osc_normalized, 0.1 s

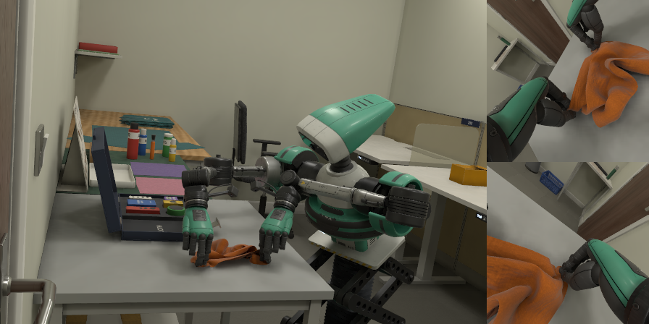R 713 4 15, 1 3 -100, 51 86 3, 0, tips 15 40 124, 23 45 124, 6 45 125, -10 40 61, -21 39 55. L 543 71 21, 5 2 -100, -92 -40 -5, 0, tips 15 -37 125, 24 -47 124, 5 -47 125, -10 -40 61, -21 -40 55. Base. Camera 1600 974 541, -70 -68 -19, -71 70 12

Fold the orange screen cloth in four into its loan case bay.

[0.000, 0.000, 0.000, 0.000, 0.000, 0.000, 1.00, 0.000, 0.000, 0.000, 0.000, 0.000, 0.000, 0.000, 0.000, 0.000, 0.000, 0.000, 0.000, 0.001, 0.001, -0.009, 0.000, 0.000, 0.000, 0.000, 0.000, 0.000, 1.00, 0.000, 0.000, 0.000, 0.000, 0.000, 0.000, 0.000, 0.000, 0.000, 0.000, 0.000, 0.000, -0.004, 0.002, -0.008, 0.000, 0.000, 0.000]
